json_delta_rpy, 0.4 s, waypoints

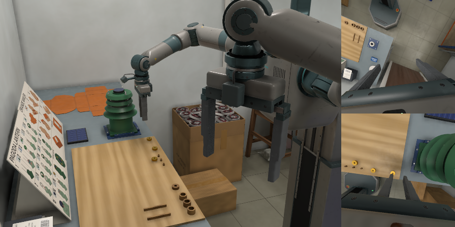R 473 -532 129, 0 -1 -100, 4 -100 1, 36. L 478 477 438, 0 0 -100, -54 84 0, 128. Base. Camera 748 1001 770, -24 -90 -38, -96 26 -2

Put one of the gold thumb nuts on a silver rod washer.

{"right": {"position": {"x": -24.4, "y": 25.5, "z": -70.4}, "rotation": {"roll": 0.3, "pitch": -0.2, "yaw": 0.1}}, "left": {"position": {"x": -0.1, "y": 0.0, "z": 0.1}, "rotation": {"roll": -0.1, "pitch": 0.0, "yaw": 0.0}}}
